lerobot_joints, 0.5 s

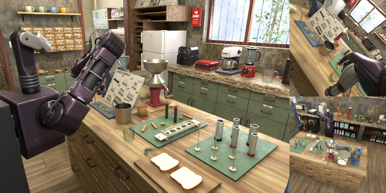R joints 139 10 -111 123 90 -67 110, 393 59 1175, 0 0 -100, 100 0 0, 48, tips 13 -3 104, 13 79 104, 5 37 63, -9 34 56, -18 33 50. Torso joints 728. Base. Camera -249 -767 1537, 74 59 -33, 62 -79 -1
{"j1.pos": 139.3, "j2.pos": 10.4, "j3.pos": -111.4, "j4.pos": 122.6, "j5.pos": 90.0, "j6.pos": -67.3, "j7.pos": 109.9, "grip.pos": 60, "thumb_x.pos": 12.9, "thumb_y.pos": -3.0, "thumb_z.pos": 103.9, "index_x.pos": 13.0, "index_y.pos": 79.1, "index_z.pos": 103.5, "middle_x.pos": 5.0, "middle_y.pos": 36.6, "middle_z.pos": 62.8, "ring_x.pos": -8.5, "ring_y.pos": 34.1, "ring_z.pos": 56.2, "little_x.pos": -17.9, "little_y.pos": 32.9, "little_z.pos": 50.2, "t1.pos": 727.6, "forward.pos": 0.0, "left.pos": 0.0, "turn_left.pos": 0.0}

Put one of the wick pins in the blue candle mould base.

{"j1.pos": 136.5, "j2.pos": 31.9, "j3.pos": -123.6, "j4.pos": 126.8, "j5.pos": 77.3, "j6.pos": -60.7, "j7.pos": 93.7, "grip.pos": 19, "thumb_x.pos": 14.1, "thumb_y.pos": 19.5, "thumb_z.pos": 90.4, "index_x.pos": 15.0, "index_y.pos": 55.7, "index_z.pos": 91.9, "middle_x.pos": 4.8, "middle_y.pos": 36.5, "middle_z.pos": 62.9, "ring_x.pos": -8.6, "ring_y.pos": 34.2, "ring_z.pos": 56.0, "little_x.pos": -17.3, "little_y.pos": 32.5, "little_z.pos": 50.5, "t1.pos": 727.5, "forward.pos": 0.0, "left.pos": 0.0, "turn_left.pos": 0.0}
